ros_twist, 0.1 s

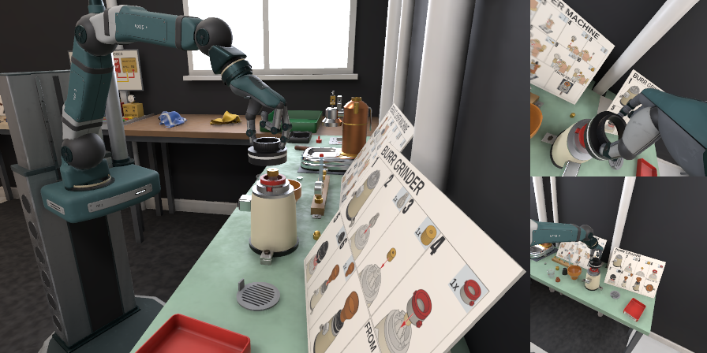R 664 115 1048, 0 0 -100, 99 17 0, 35, tips 15 12 125, 15 78 125, 6 45 63. Base. Camera 1123 -459 1225, -60 73 -33, 78 63 -2

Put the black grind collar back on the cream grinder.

twist: {linear: {x: 0.002, y: 0.019, z: -0.027}, angular: {x: 0.04, y: 0.00, z: 0.04}}
gripper: {position: 0.019}
thumb: {thumb_x: 0.000, thumb_y: 0.000, thumb_z: 0.000}
index: {index_x: 0.000, index_y: 0.000, index_z: 0.000}
middle: {middle_x: 0.000, middle_y: 0.000, middle_z: 0.000}
cmd_vel: {linear: {x: 0.000, y: 0.000}, angular: {z: 0.00}}
